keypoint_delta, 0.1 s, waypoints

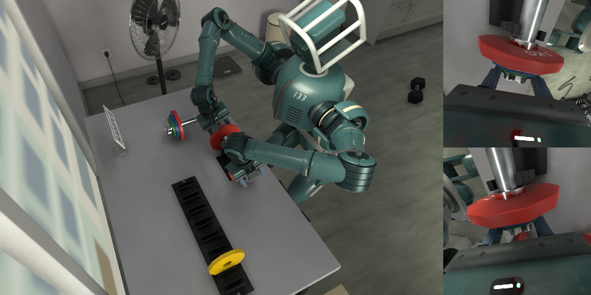R 2 813 792, 30 94 15, -84 34 -42, 58. L 108 806 569, 30 94 15, 84 -34 42, 59. Base. Camera 1732, 0 75 66, 100 -1 0

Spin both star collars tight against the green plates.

R485488492496500499504498502 L498508501495503499503499502 B500500500
